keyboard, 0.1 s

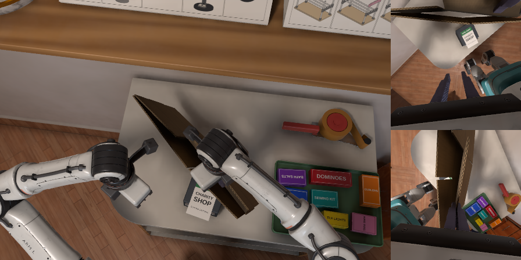R 78 913 235, 13 99 1, 80 -11 59, 3. L -151 888 196, 0 100 0, 76 0 -65, 36. Base. Camera 1239, 1 92 38, 100 -1 0

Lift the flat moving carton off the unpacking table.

R> a4 r4 s14 k1 e8 j3 x3
